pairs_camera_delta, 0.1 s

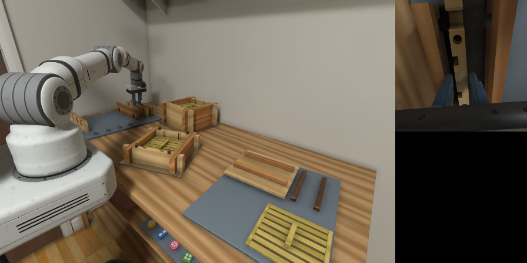R -383 -180 1250, -13 86 48, -70 26 -66, 27. Base. Camera 413, 2 -92 -39

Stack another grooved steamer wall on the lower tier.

position x=+0 y=+14 z=+6 rotation rx=+0.2 ry=+0.0 rz=+0.1 | base forward=+0 left=+0 turn_left=+0.0
